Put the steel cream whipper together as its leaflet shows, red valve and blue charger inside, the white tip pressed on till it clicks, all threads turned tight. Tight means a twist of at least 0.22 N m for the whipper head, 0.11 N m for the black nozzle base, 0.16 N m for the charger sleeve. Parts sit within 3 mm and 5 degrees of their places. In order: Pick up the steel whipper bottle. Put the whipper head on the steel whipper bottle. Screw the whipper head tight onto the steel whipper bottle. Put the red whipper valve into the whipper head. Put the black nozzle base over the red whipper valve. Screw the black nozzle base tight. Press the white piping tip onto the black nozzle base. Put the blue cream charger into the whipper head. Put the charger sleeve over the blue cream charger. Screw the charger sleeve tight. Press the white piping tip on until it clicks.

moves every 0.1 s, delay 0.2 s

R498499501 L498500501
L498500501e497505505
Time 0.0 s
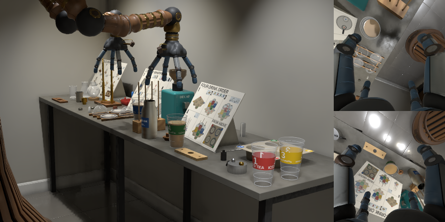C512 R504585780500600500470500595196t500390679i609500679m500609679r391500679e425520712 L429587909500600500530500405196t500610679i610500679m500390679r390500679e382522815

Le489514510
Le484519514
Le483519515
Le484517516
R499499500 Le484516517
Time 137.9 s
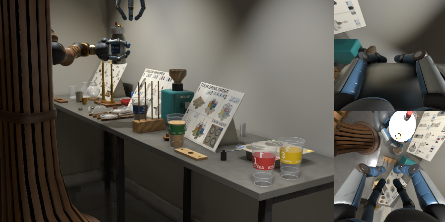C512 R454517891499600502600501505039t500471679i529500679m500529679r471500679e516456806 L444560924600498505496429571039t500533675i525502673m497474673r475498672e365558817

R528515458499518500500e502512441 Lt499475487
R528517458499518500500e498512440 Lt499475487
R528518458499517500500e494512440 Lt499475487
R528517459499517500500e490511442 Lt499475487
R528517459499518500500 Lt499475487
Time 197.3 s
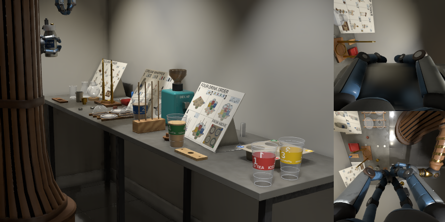C512 R338508999501600501402501522012t500486678i515500678m500517678r484500678e437444981 L322560999583499555460429559039t500532674i525502673m497474673r475498672e310559906

R456494524e461497529 Lt499475487
R455497524e460500528 Lt499475487
R458498522e462501524 Lt499475487
R465500518e467502519 Lt499475487
R475500512e478502512 Lt499475486
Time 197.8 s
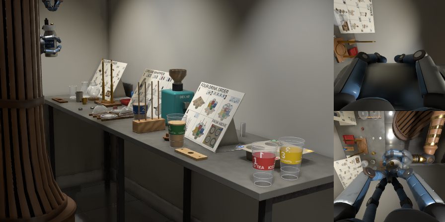C512 R315504999501600500402501522012t500486678i515500678m500517678r484500678e414440998 L322560999583499555461429559039t500532674i525502673m497474673r475498672e310558906

R488499505i466499475m501466475r533501477 Lt499475486
Lt499475487
Lt499475487
Lt499475487
R499500499 Lt499475486
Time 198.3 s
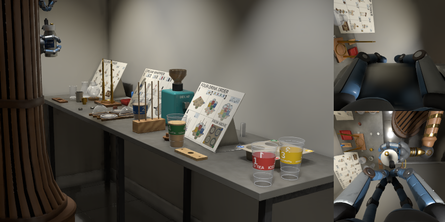C512 R306504999501600501403501522012t500486678i515500678m500517678r484500678e404439999 L322560999583499555461429559039t500532674i525502673m497474673r475498672e310559906

Lt499475486
Lt499475487
Lt499475487
Lt499475487
Lt499475486
Lt499475486
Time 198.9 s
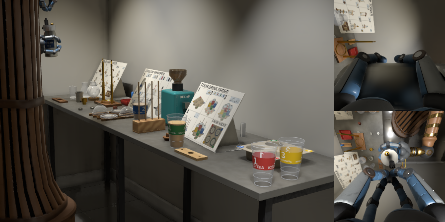C512 R306504999501600501403500522012t500486678i515500678m500517678r484500678e404440999 L322560999583499555461429559039t500532674i525502673m497474673r475498672e310559906

R498500498 Lt499475487
R497508495 Lt499475487
R495518491 Lt499475487
R496520492 Lt499475486
R498516495 Lt499475486
R498510497 Lt499475487
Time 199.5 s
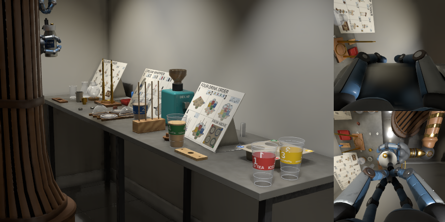C512 R305509999501600501402500522012t500486678i515500678m500517678r484501678e404442999 L322560999583499555461429559039t500532674i525502673m497474673r475498672e310559906

Lt499475487
Lt499475487
Lt499475486
Lt499475486
R499501499i466500475m500466475r533499477 Lt499475487
R499504499 Lt499475487
R499506499 Lt499475487
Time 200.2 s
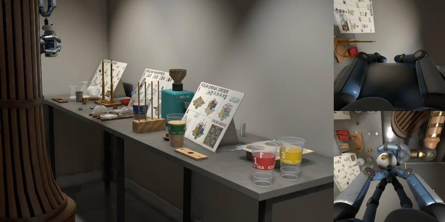C512 R305513999501600501403500522012t500486678i515500678m500517678r484501678e404444999 L322560999583499555461429559039t500532674i525502673m497474673r475498672e310559906

R499507498 Lt499475486i482482490
R499507498 Lt499475486
R499506498 Lt499475487
R500505498 Lt499475487i483482492
R500505499 Lt499475487
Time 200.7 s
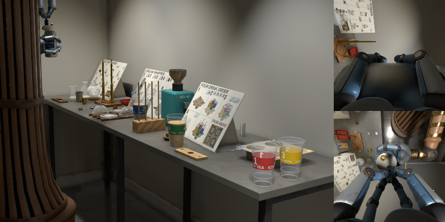C512 R305516999500600501403500522012t500486678i515500678m500516678r484500678e405447999 L322560999583499555460429559039t500532674i525502672m497474673r475498672e310559906

R500506499 Lt499475487
R500506498 Lt499475487i482482491
R500506498 Lt500480492i478499488m503523488r522503489
R500506499
R500507499
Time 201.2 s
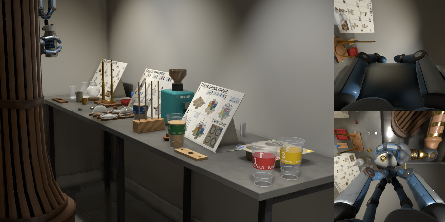C512 R305516999500600501402500522011t500486678i515500678m500517678r484500678e405447999 L322561999583498555460430559040t500532674i525501673m497473673r475497672e310559906

R500506499 Li481496491m505520491r519507491
R500505498
R500506498
R500506499i466499476r533501478
R500507499
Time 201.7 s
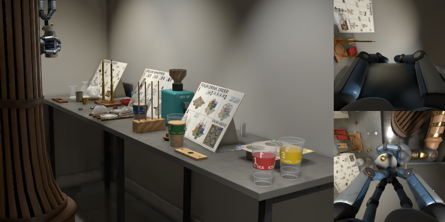C512 R305518999500600501403500522011t500486678i515500678m500517678r484500678e405448999 L322560999584498555459430559036t500532675i521505670m495476670r478492670e310559906

hold
hold
R500507498
hold
Rt500522485i465500474m500467476r534500475
hold
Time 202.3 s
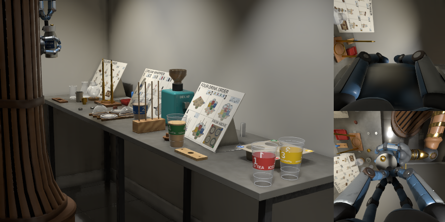C512 R305518999500600501403500522011t500486677i515500678m500517678r484500678e405448999 L322561999584497555459430559036t500531675i521505670m495476670r478492670e310559906

hold
R499499499
R500498499t500517489i473499482m500474483r527500483
Rt500506497i490500495m500490495r510500495
Rt500499500i501500500m500501500r499500500
Rm500501500
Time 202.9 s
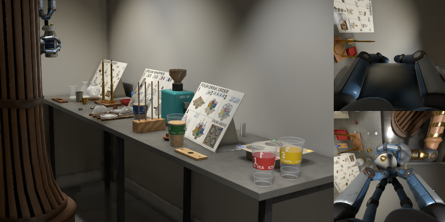C512 R305517999500600501403500522012t500486677i515501678m500517678r484500678e404448999 L322560999584498555459430559036t500532675i521506670m495476670r478492670e310559907

Rt500499499i501500499m500502499r498500499
Rt500498499i501500499m500502499
Rt500494500i506500500m500506500r494500500
Rt500492501i508500500m500507501r493500501
Rt500492501i508500500m500504501
Rt500496501i504500501m500502501
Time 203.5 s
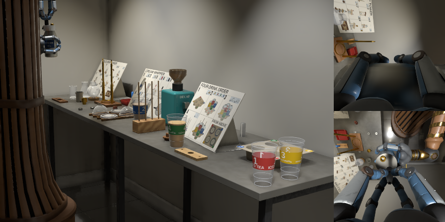C512 R305518999501600501403500522023t500480677i520501678m500522678r480500677e405448999 L322560999584499555460430559035t500532675i521506670m495477670r478492670e310559906

R499496498i501500501
R499483498
R499469498
R499467498e498483496
R499474498e499486496
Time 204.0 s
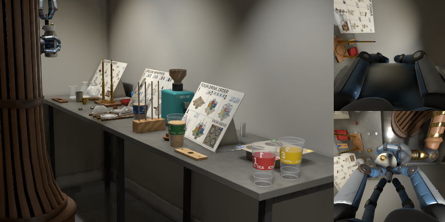C512 R305513999500600501403500522032t500474679i526501679m500525679r475500678e405445999 L322560999584499555461429559035t500532675i521506670m495477670r478492670e310559906

R498485499
hold
hold
Li484493493r518509492
R499499498
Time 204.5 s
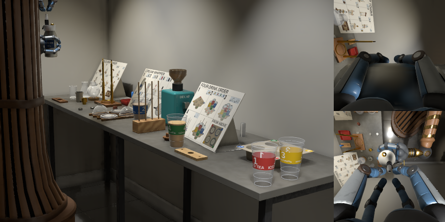C512 R305504999500600501402500522032t500474679i526501679m500525679r475500678e404441999 L322560999584499555461429559035t500532675i521506670m495477670r478492670e310559906

hold
R499499497
R499499497
Li483492492
hold
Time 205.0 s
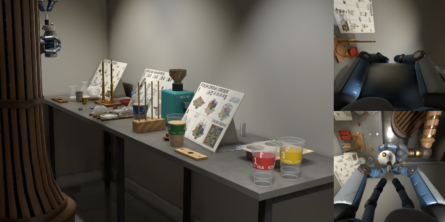C512 R305504999501600501403500522032t500474679i526501679m500525679r475500678e404441999 L322560999583499555461429559035t500532675i521506670m495477670r478492670e310559906

hold
B503500504
B511499514
B521498527
B531497539
B537497547
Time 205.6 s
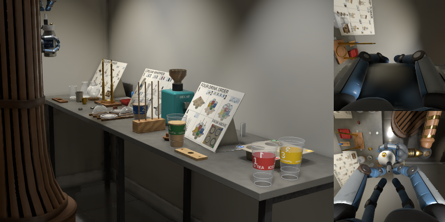C512 R302503999500600502402500519032t500474679i526501679m500525679r475500678e403441999 L319559999582499557459429557035t500532675i521506670m495477670r478492670e310559908

B539497550
B537497548
B532498541
B522498529
B510499514
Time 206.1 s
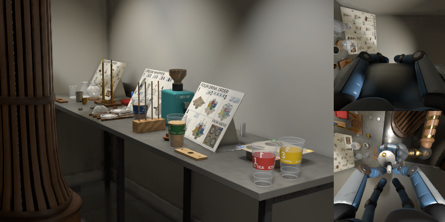C512 R283505999500600501400500502032t500474679i526501679m500525679r475500678e387441999 L298561999571499571449430550035t500532675i521506670m495477670r478492670e313559930

hold
hold
hold
hold
hold
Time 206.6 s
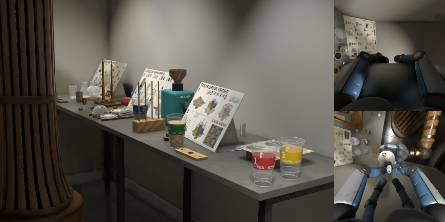C512 R278503999500600501400500498032t500474679i526501679m500525679r475500678e381441999 L293559999568499573448429547035t500532675i521506670m495477670r478492670e313559935

hold
hold
hold
hold
R520499503t500501500i499499500m500499500 L500499498500500500500
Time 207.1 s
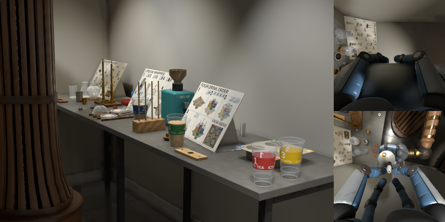C512 R278504999500600501400500498032t500474679i526501679m500525679r475500678e381441999 L293560999568499573448429548035t500532675i521506670m495477670r478492670e313559936

R540500510501502499500e537504492
R552500513e545502487 Lm506518493r518510492
R554500513501502499500e545503485
R554502513501502498500e544506484
R551505513501502498500e542505482 Li483491491m506519491
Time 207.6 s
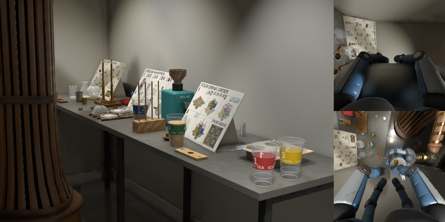C512 R295504999501600502400501500030t500475679i525500679m500525679r475500678e394442999 L293560999568498573447429547036t500532675i521506670m495476671r478492670e313559936

R549509513501503498500e541508481
R549512513e538511481
R548517514500502498500e535515482
R547522514501502498500e531515482
R546525514501502498500e529517482
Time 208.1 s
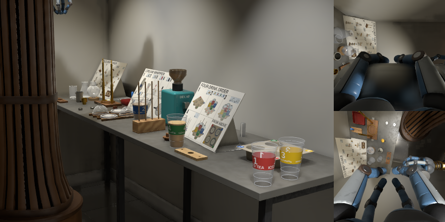C512 R324509999503600504400503504030t500475679i525500679m500525679r475500678e419446999 L293560999568498573447429547036t500532675i520506669m495477671r478492670e313559936

R544526513501502498500e527517482
R543528513502503498500e525518482
R542528513502503498500e523517482 Li484491493
R543528514502502498500e522516481
R543528514502502498500e521517481
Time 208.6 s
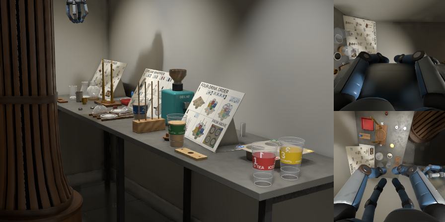C512 R350524999506600505401506509030t500475679i525500679m500525679r475500678e436455999 L293560999568498573447429547036t500532675i520506669m495477671r478492670e313559936

R543528514502502498500e519518482
R543528513501502498500e518517482
R543528513501502498500e515514483
R543528514502502498500e514514483
R543527514502503498500e513517484 Le499500501
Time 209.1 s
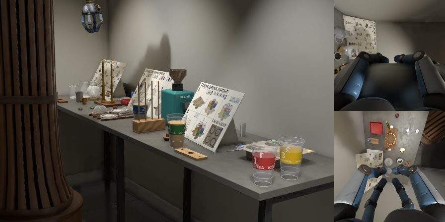C512 R374540999509599506401508513030t500475679i525500679m500525679r475500678e447464999 L293560999568498573447429547036t500532675i521506670m495477671r478492670e312559936

R543527514502503498500e512517485
R543528514502502498500e509516488
R543528514502502498500e508515489
R543527514502502499500e507515489
R543528513502502499500e506517490
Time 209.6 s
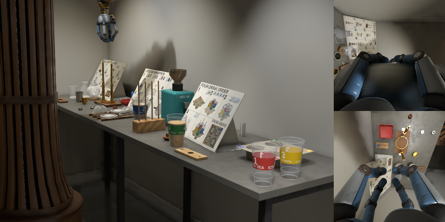C512 R399556999511599507402510517030t500475679i525500679m500525679r475500678e453472999 L293560999568498573447429547036t500532675i521506670m495477671r478492670e312559936

R542529514502502498500e503518494
R540531513502502498500e501520496
R536535512502502498500e499520499
R531540510502502498500e497524501
R524544508e495526503
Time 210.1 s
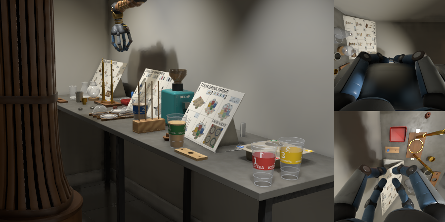C512 R422574999513599508403511521030t500475679i525500679m500525679r475500678e456481999 L293560999568498573447429547036t500532675i521506670m495477671r478492670e312559936

R517546506502501499500e493528504
R508549503e491530506
R503550501e489532507
R499550500e488531506
R498550500e486531507
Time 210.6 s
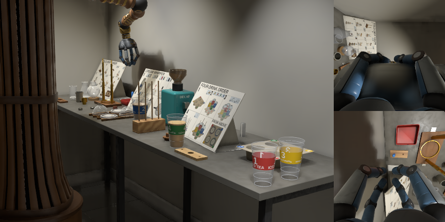C512 R433600999514599509403512523030t500475679i525500679m500525679r475500678e453495999 L293560999568498573447429547036t500532675i521506670m495477671r478492670e312559936

R498551500e484531508
R497549500e483531508
R497541499e484526507
R497532499
R498516500
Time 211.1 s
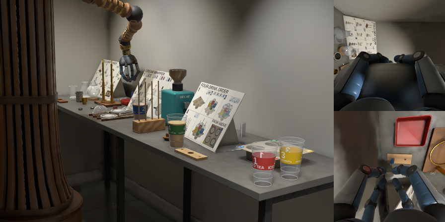C512 R434630999515599509403512523030t500475679i525500679m500525679r475500678e445514999 L293560999568498573447429547036t500532675i521506670m495477671r478492670e312559936

R498504499
hold
hold
hold
Li483490492m507519491r518511492
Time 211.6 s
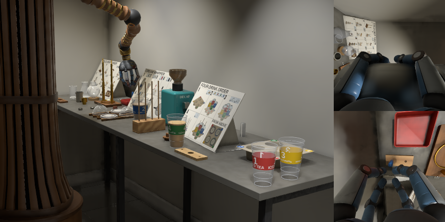C512 R433634999515598510403512523030t500475679i525500679m500525679r475500678e443517999 L293560999568498573447429547036t500532675i521506670m495477671r478492670e312559936

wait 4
R499498500
hold
R498498500
hold
hold
R504511495
